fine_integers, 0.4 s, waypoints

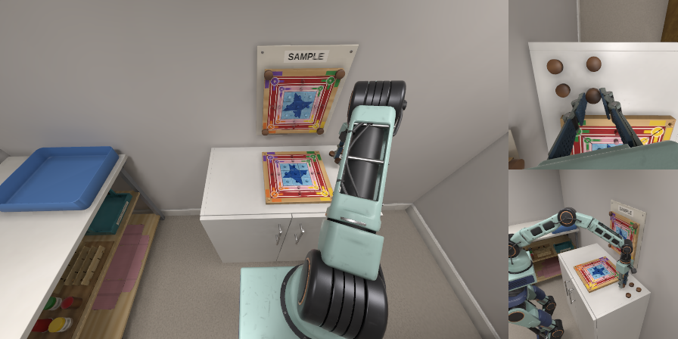R 598 -293 852, 0 0 -100, -96 -27 0, 32. Base. Camera -3 133 1509, 63 -1 -77, -2 -100 0
59767,-29348,85247,-25020,18940,-40,3213,0,0,0

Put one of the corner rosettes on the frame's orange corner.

51997,-15554,88555,-28778,12394,10,0,3,2,0
